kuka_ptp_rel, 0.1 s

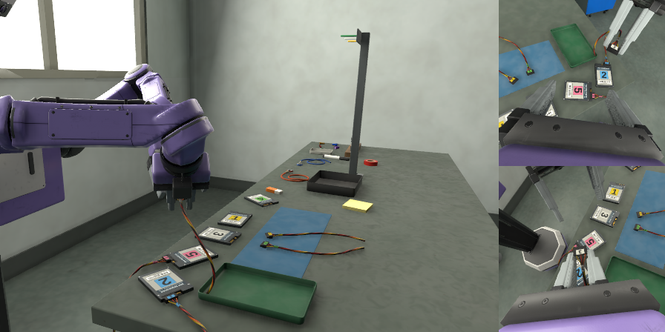R joints 114 9 58 44 21 -111 124, 585 -24 164, -31 54 -78, 87 50 0, 23. L joints 144 46 47 119 93 39 17, 532 92 152, 53 -45 -72, -65 -76 1, 94. Torso joints 545. Camera 915 -652 409, -28 93 -24, 95 30 3

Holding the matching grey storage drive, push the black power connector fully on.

R: PTP_REL {A1 0.04, A2 0.06, A3 0.00, A4 0.11, A5 -0.03, A6 0.06, A7 -0.03}
R: GRIP(0.2)
L: PTP_REL {A1 0.67, A2 -0.88, A3 -1.85, A4 0.32, A5 -2.28, A6 1.37, A7 4.43}
